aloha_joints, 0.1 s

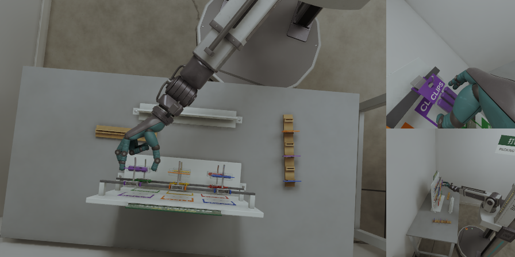R joints 21 74 61 -14 13 100, 760 -228 1053, 94 32 -8, 33 -95 1, 69, tips 15 5 122, 24 89 123, 6 89 123, -8 29 69, -18 31 62. Torso joints 702. Base. Camera 714 -91 2066, -9 -3 -99, -34 94 0
[0.371, 1.291, 0.061, -0.246, 0.230, 1.753, 0.74, 0.015, 0.005, 0.122, 0.024, 0.089, 0.123, 0.006, 0.089, 0.123, -0.008, 0.029, 0.069, -0.018, 0.031, 0.062, 0.702, 0.000, 0.000, 0.000]

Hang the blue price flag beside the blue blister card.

[0.372, 1.289, 0.061, -0.251, 0.232, 1.758, 0.74, 0.015, 0.005, 0.122, 0.024, 0.090, 0.123, 0.006, 0.090, 0.123, -0.008, 0.030, 0.074, -0.018, 0.032, 0.065, 0.702, 0.000, 0.000, 0.000]
